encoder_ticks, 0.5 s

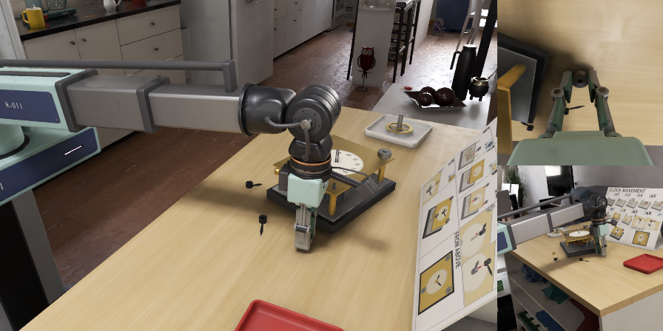R joints -7 95 146 147 0 -95 0, 793 96 23, 0 0 -100, 14 -99 0, 24. Torso joints 558. Base. Camera 996 -444 489, -44 75 -50, 87 50 -1
1964,3127,146,147,2046,968,2044,24,558,0,0,2048

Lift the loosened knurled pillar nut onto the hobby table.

1964,3122,145,146,2046,973,2050,42,558,0,0,2048
